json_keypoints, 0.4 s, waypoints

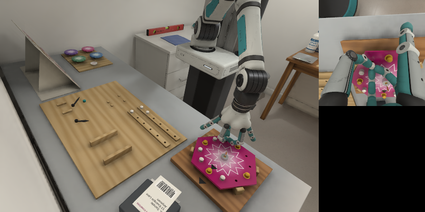R 418 448 862, 0 0 -100, 83 56 0, 10, tips 0 -12 132, 99 -32 141, 8 11 132, -8 10 133, -95 -31 143. Base. Camera 975 635 1378, -56 -57 -60, -75 65 8
{"arm": {"points": [418.1, 448.7, 982.4, 405.7, 440.2, 862.5, 430.2, 456.7, 862.4], "thumb": [0.0, -12.5, 132.0], "index": [98.6, -32.3, 140.9], "middle": [7.7, 10.6, 132.2], "ring": [-7.5, 10.3, 132.6], "little": [-94.9, -30.7, 143.2]}, "base": [0.0, 0.0, 0.000]}

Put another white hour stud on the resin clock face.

{"arm": {"points": [418.0, 449.7, 975.0, 409.4, 443.9, 855.0, 426.2, 454.9, 854.9], "thumb": [0.0, -0.6, 122.1], "index": [99.9, -32.9, 140.3], "middle": [0.0, 1.5, 123.2], "ring": [0.2, -0.3, 123.0], "little": [-99.3, -32.2, 140.1]}, "base": [-0.1, 0.1, 0.000]}
